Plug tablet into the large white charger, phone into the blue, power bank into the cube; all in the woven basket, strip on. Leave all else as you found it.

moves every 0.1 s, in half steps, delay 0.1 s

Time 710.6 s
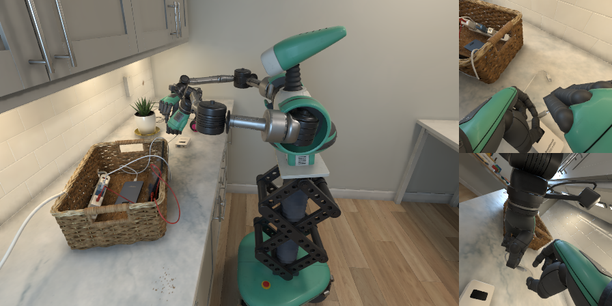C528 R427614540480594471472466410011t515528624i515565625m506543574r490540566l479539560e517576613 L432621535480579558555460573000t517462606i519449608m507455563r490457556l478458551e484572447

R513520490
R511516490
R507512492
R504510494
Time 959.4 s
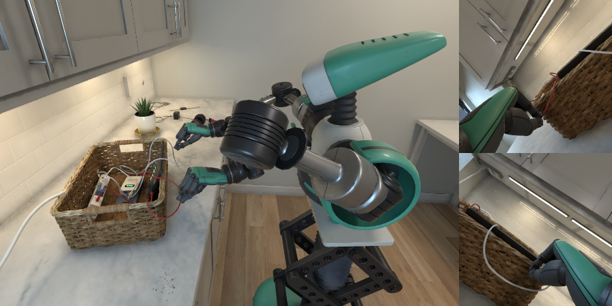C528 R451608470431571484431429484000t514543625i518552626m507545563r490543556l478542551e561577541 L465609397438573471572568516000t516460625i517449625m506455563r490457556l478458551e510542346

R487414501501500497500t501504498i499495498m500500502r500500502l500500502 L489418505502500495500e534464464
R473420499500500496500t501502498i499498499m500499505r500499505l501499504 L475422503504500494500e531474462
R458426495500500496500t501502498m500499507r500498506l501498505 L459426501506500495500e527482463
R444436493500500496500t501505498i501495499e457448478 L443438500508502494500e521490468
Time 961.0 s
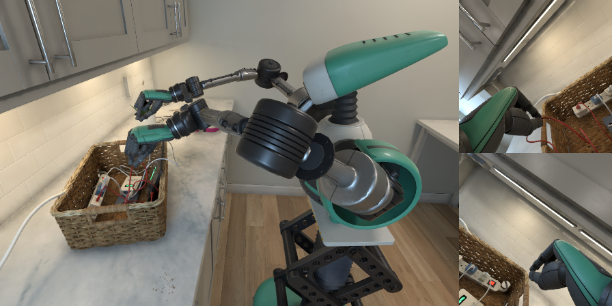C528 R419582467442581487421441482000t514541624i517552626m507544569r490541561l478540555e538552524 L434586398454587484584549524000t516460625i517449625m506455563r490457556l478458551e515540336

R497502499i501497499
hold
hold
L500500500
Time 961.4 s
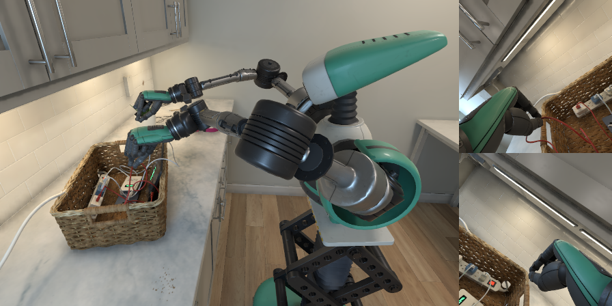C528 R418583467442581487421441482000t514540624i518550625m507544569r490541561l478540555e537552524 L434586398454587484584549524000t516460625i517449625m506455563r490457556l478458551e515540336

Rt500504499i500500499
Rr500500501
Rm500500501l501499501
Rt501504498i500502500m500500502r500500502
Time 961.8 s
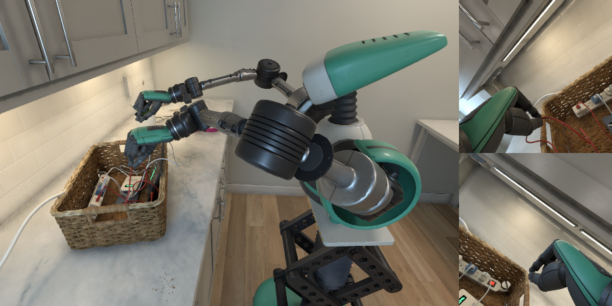C528 R418583466442581487421441482000t514539624i518549625m507544569r490541561l479540555e537552524 L434586398454587484584549524000t516460625i517449625m506455563r490457556l478458551e515540336

Rl500499502
Rm500500502
Rt500505498i500500499m500500501
R503500501m500500499r500500499l501501499 L498500501499500498500
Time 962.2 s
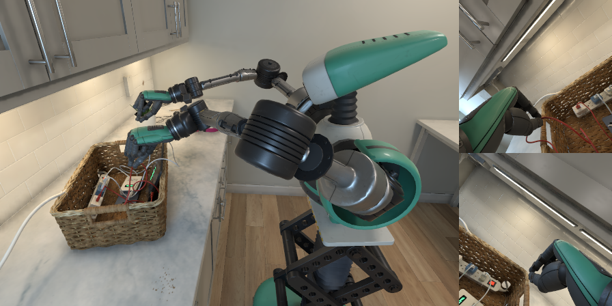C528 R418583466442581487421441482000t514539624i518549625m507544571r490541563l478539557e537552524 L434586398454587484584549524000t516460625i517449625m506455563r490457556l478458551e515540336

R533506509500500504500t501502499i500504501m500500499r499500500l501500500 L478504515502500495500
R570516518500500509500t500493500i499513502m500500501r500500502l500500501 L449510533506502489500
R591522526497500512500t500486500i498521502m500500504r500499503l500499502 L435522541508502483500
R596524526497500512500t500486500i498519500r500499503l500500502 L435532541509502481500e469530552
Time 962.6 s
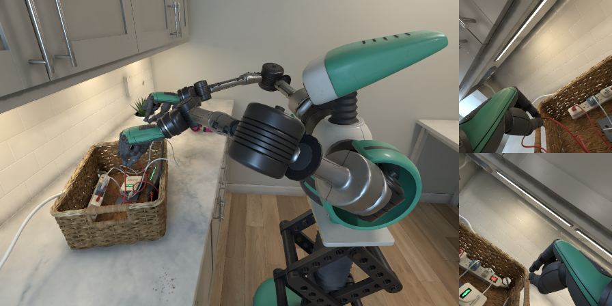C528 R430585469438577486425436482003t514533624i517558627m507544572r490541564l478539558e546560533 L426589403461591487588541524000t516460625i517449625m506455563r490457556l478458551e510544343

R590536518496500511500t500491500i498511498r500500502 L444548531509504481500e474532543
R582552510498500510500t501497500r500500501l500500501 L456560518507506481500
R570568503499500507500t501500501i499500500 L468572506506506484500
R559580499 L478578499505506487500
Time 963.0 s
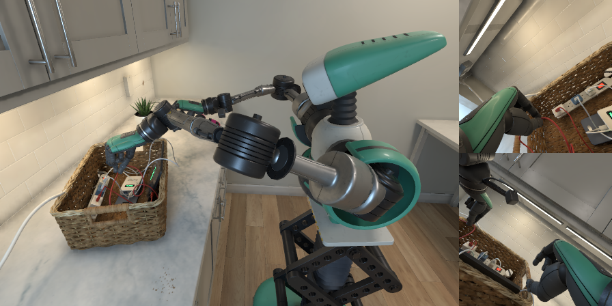C528 R448595472432572485430431484017t514524624i515569626m507544574r490540566l478539559e561573541 L416601408474596493594527523000t516460625i517449625m506455563r490457556l478458551e504552350

R548588495499500503500t500501500 L490582493504504489500
R538590496t500501500 L499580487503502492500e490528493
R509590491t500501500 L503580483503500492500
R478584490501500502500t500501500e454502491 L502578481501500493500
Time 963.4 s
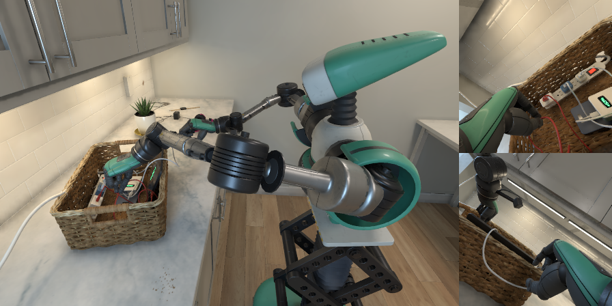C528 R455611471431571484431429485016t515525624i515568626m507544574r490540566l478539559e565579542 L415617407480598495595520522000t516460625i517449625m506455563r490457556l478458551e502558350

R473558490 L500556487
R487522495 L499524494501500497500
R500504500
hold
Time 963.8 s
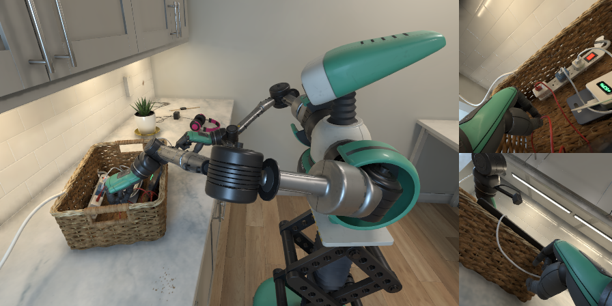C528 R451621470431570485431429484015t515526624i515568626m507544574r490540566l478539559e558579541 L415626405483599496596517522000t516460625i517449625m506455563r490457556l478458551e501562348

hold
Rt500501500
hold
R500496500 L500496500
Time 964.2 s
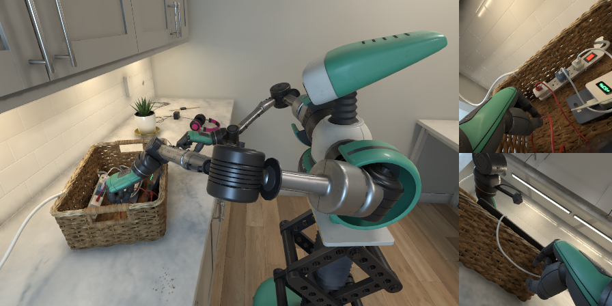C528 R452621470431571485431429484014t515527624i515568626m507544574r490540566l478539559e558579541 L416626405483599496596517522000t516460625i517449625m506455563r490457556l478458551e501562348

hold
hold
hold
hold
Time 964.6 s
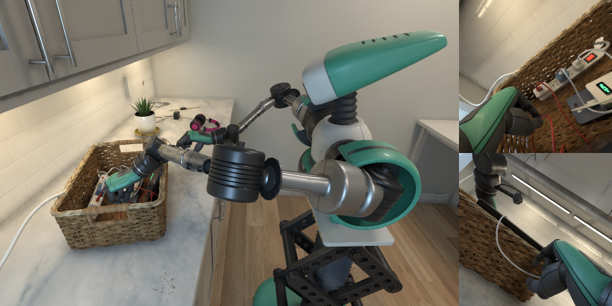C528 R452621470431570485431429484014t515527624i515568626m507544574r490540566l478539559e558579541 L416626405483599496596517522000t516460625i517449625m506455563r490457556l478458551e501562348

R492508497t500503500i500496500 Lt500486495i502512495r500500501
R485516496i500496499 Lt500495497i501503498m500501504r500502503l500501501
R482518495t501507499i501492498m500500498r500500498l501500498 Lt500507499i499491500m500500507r500503508l501502505
R483516497t500502500i500499500m499500500r500501500l501500500 Lt500514500i499486500m500501510r500502505l501502508
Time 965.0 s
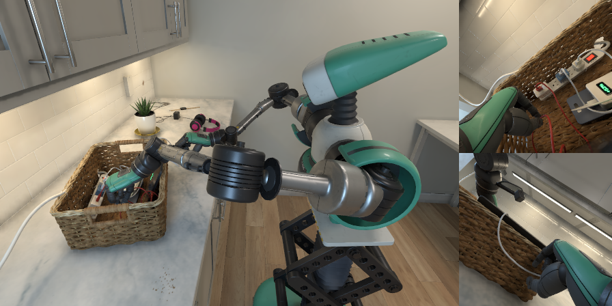C528 R449624469431571485431429484008t515530624i516564625m507544574r490540566l478539559e555579540 L416626405483599496596517522000t515460624i517446625m506456566r490459559l478459552e501562348

R486512498t500502500i500498500r500501500 Lt499515500i498485499
R488508499t499499501i499503501m500500501r500500501 Lt500510500i499490500m500501504r500500502
Rt500501500i500499500 Lt500503500i500496500m500500502
R500502500t500499500i500501500 Li500500501r500500502
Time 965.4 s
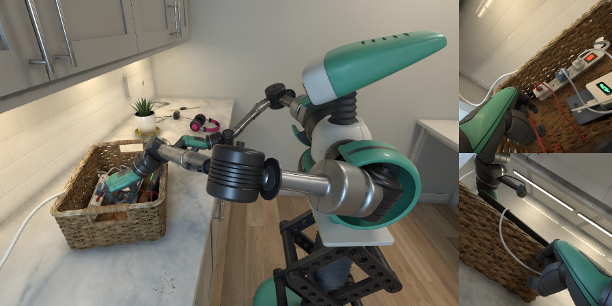C528 R447626469431571485431429484007t515531624i515564626m506544574r490540566l479539559e552580539 L416626405483599496596517522015t515474624i515432625m506456574r490459563l479461559e501562348

Li500501500r500500502
Rt500499500 Lr500500502
hold
hold
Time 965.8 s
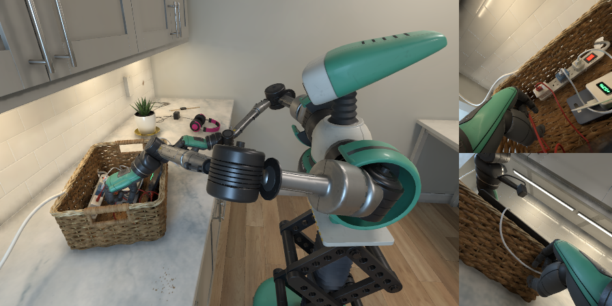C528 R447626469431571485431429484008t515531624i516564625m506544574r490540566l479539559e552580539 L416626405483599496596517522014t515474624i515433625m506456574r490460565l479460559e501562348

Rt500502500i500499500 L502492499
Rt500504500i500497500 L503482501
Rt500504500 L503474501
Rt500504500i500497500 L504468500
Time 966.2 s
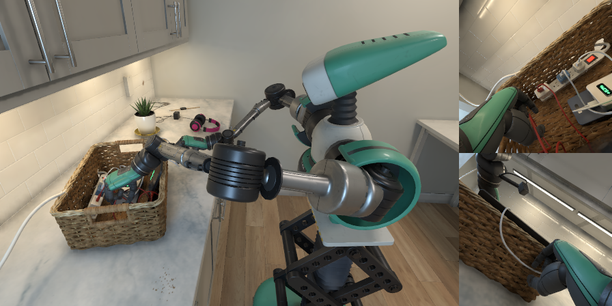C528 R447626469431571485431429484004t515534624i516562625m506544574r490540566l479539559e552580539 L416623405483599496596517522014t515474624i515433625m506456574r490459566l479460559e502561348

Rt500504500i500497500 L504460500
Rt500504500i500497500 L505454502
Rt500504500i500497500 L505450502e509474500
Rt500504500i501497500 L506448499
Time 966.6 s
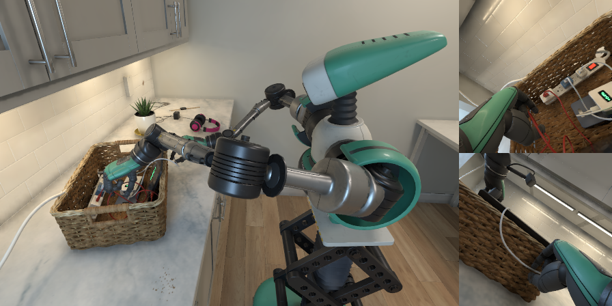C528 R447626469431571485431429484000t515538624i516559625m506544574r490540566l479539559e552580539 L417615405483599496596517522014t515474624i515433625m506456574r490459566l479460559e502558347

Rt500504500i501497500 L507446501
Rt500504500i501496500 L507446501
Rt500504500i500496500 L507448501
Rt500505500i500495500 L504454500
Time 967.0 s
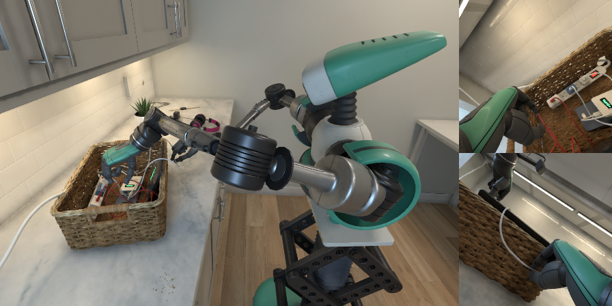C528 R447626469431570485431429484000t515541625i517556626m506544574r490540566l479539559e552580539 L418602405483599496596517522014t515474624i515433625m506456574r490459566l479460559e505553346

Ri500494499 L503470501
Rt500506499i501493498
hold
Rt501511496i502487496m500500498r500500498l500500499
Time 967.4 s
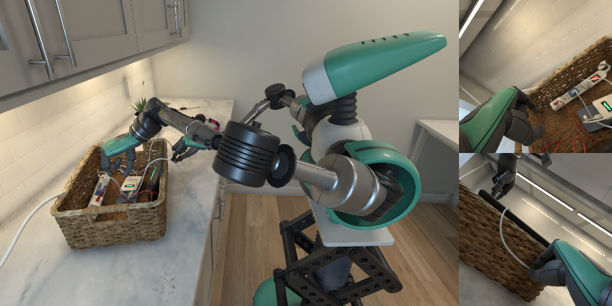C528 R447626469431571485431429484000t515542626i516555626m506544574r490540566l479539559e552580539 L419599405483599496596517522014t515474624i515433625m506456574r490459566l479460559e505551346

R500492500t501519493i503480492m500500497r500500497l500500497 L501496497
R505462502t502521492i504478491m500500497 L504470489501498502500e508484494
R511428504m500500497r500500497 L508444479503498503500e516474482
R514410502m500500497r500500497l501501498 L519442469510494507500
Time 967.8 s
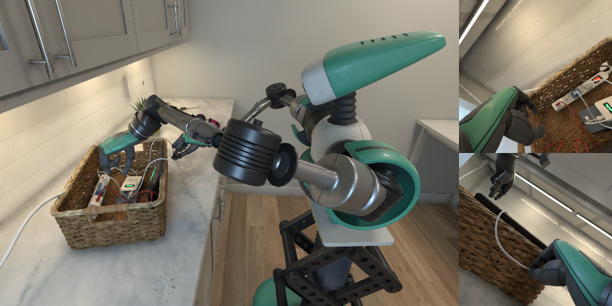C528 R447619470431571485431429484000t516543625i518552626m506544571r490540563l479539557e555578540 L419593403482598497596518523014t515474624i515433625m506456574r490459566l479460559e507549345

R512408501t501520492m500500497l501501498 L528458465518488509500
R501410502499498498500m500500497r500500497l501501498 L531476466521484512500
R487410501m500500497l500500498e504466498 L528488469523482511500e513498465
R471416500500500496500m500500497r500501497l500500498e485456492 L529496471523484511500e525500449
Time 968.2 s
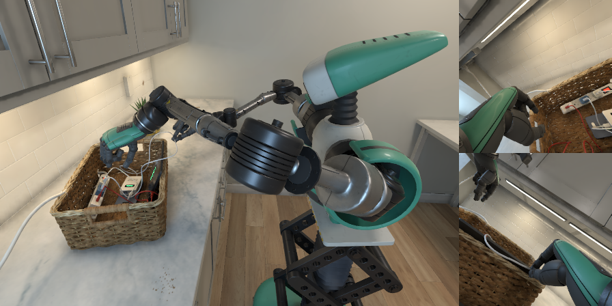C528 R448599470431571484431429484000t515543625i516553626m506544567r490540560l479540554e559573541 L425587397474596509591521536014t515474624i515433625m506456574r490459566l479460559e512547333

R456422496502500495500m500500497l500500498e471454485 L529496471524484513500
R441434492501500493500m500500497r500501498l500501498e455446475 L530494470524484513500
R429450489502500490500m500501498e444442464 L530498470523484511500
R419468487501500488500r499501499e437442454 L529498473523484511500
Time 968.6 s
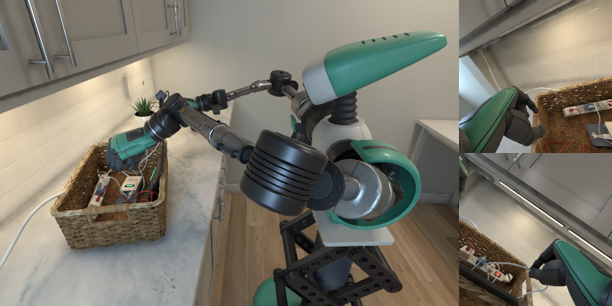C528 R436586469435575485427434483000t515543625i516553626m506544563r491541557l479541552e550562535 L431585391463590521584523550014t515474624i515433625m506456574r490459566l479460559e517547323

R412484486503500488500r499501499l500501499e432444443 L528500474523482511500
R409494485504500485500e430450435 L528498474523482511500
R414496487502500486500r500501499e433468436 L528498474521484512500
R447498491e457488460 L518498483512492508500
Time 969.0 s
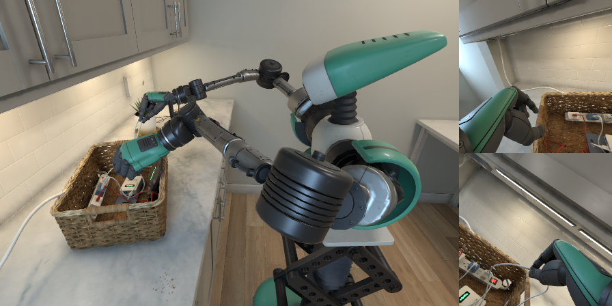C528 R417583466443581487421442481000t515543625i516553626m506545563r490542556l478542551e536551523 L436585386451582530574521564014t515474624i515433625m506456574r490459566l479460559e522550315

R483502497501502497500e485500487
R499502503 L501496502500500500500
L502498504
Rr500501500
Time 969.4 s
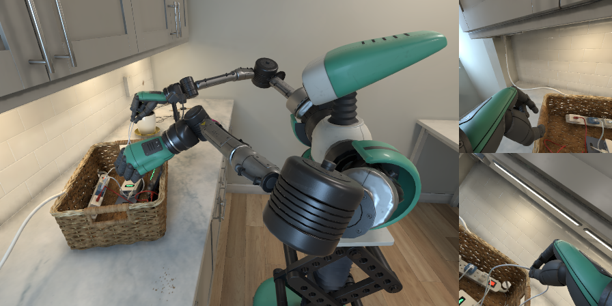C528 R415584466444582488420443482000t515543625i516553626m506545563r490543556l478542551e534551521 L437585386450581531573520565014t515474624i515433625m506456574r490459566l479460559e523551313

hold
R497502495
R483512477502500495500
R465522457503500488500
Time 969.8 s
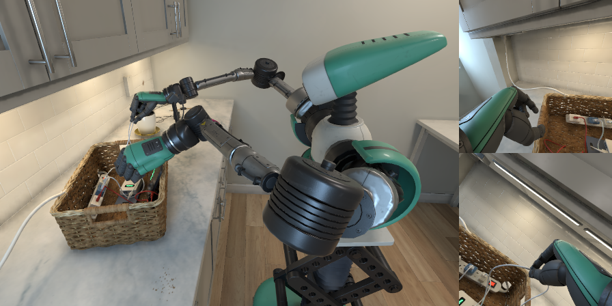C528 R413585464445583488419444481000t515543625i516553626m506545563r490543556l478542551e532551519 L437585386450581531573520565014t515474624i515433625m506456574r490459566l479460559e523551313

R454530444503500483500e445502439
R454534444503500483500e446508437
R458544453505500482500e449516438
R466552465504500480500e455520441
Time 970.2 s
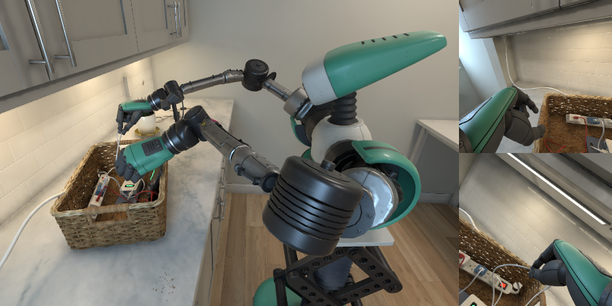C528 R404592453456589490413455480000t515543625i516553626m506545563r490543556l478542551e521552505 L437585385450581531573520565014t515474624i515433625m506456574r490459566l479460559e523551314

R476564481504500480500
R480570496504500480500
R482570513504500480500
R482566528505500482500
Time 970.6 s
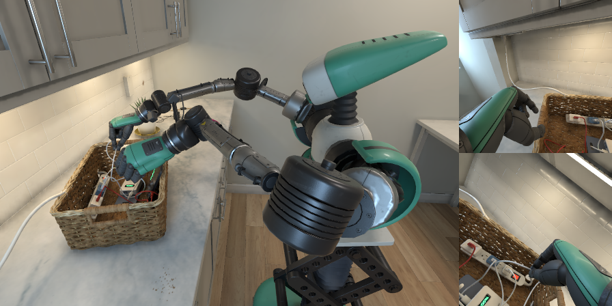C528 R401605451469595493408468479000t515543625i516553626m506545563r490543556l478542551e515557498 L437585385450581531573520565014t515474624i515433625m506456574r490459566l479460559e523551314

R483558545504500485500
R486548551503500488500
R493528536501500493500
hold
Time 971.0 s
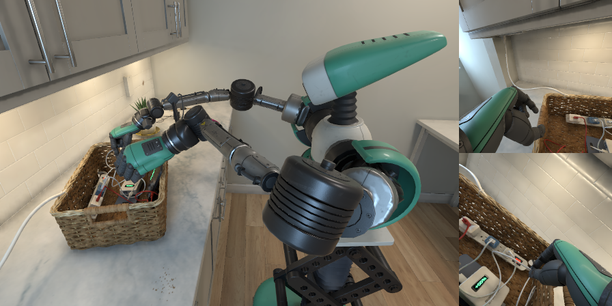C528 R398617460480598495405479478000t515543625i516553626m506545563r490543556l478542551e511568496 L437585386450581531574520565014t515474624i515433625m506456574r490459566l479460559e523551313

hold
hold
R500498500
hold
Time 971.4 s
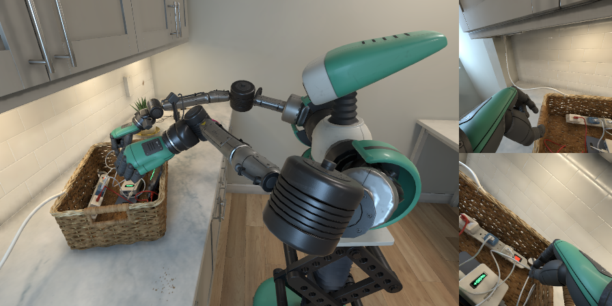C528 R398617460479598495405479478000t515543625i516553626m506545563r490543556l478542551e511568496 L437585385450581531574520565014t515474624i515433625m506456574r490459566l479460559e523551313

Rt502517494i503483493m500500501l500500501
Rt501503498i501495498m500499505r500500503l501499503
Rt500488499i499510499m500498508r500496506l501498507
Rt500482499i498515499m500500506r500496507l500498505
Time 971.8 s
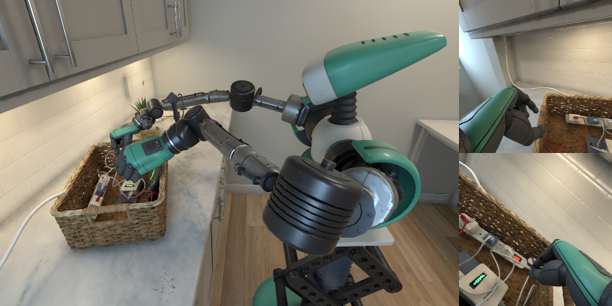C528 R398617460479598495405479478000t515541625i517554626m506544567r490542559l479540554e511568496 L437585385450581531574520565014t515474624i515433625m506456574r490459566l479460559e523551313

Rt501482499i498517499m500500506r500498506l500499503
Rt500489500i499510500m500500504r500500504l500500502
Rt500497500i500503500r500500502
Rr500500502l500500502
